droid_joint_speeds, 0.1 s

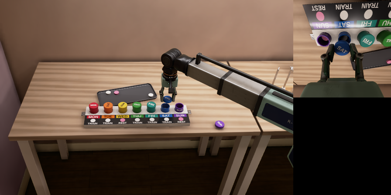R joints 43 90 134 134 0 -90 45, 579 -502 942, 0 0 -100, 100 2 0, 43. Torso joints 684. Base. Camera 753 573 1842, -5 -77 -64, -100 4 3

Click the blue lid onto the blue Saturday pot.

[0.00, 0.00, 0.000, 0.000, 0.00, 0.00, 0.00, 0.65, 0.000, 0.000, 0.000, 0.00]
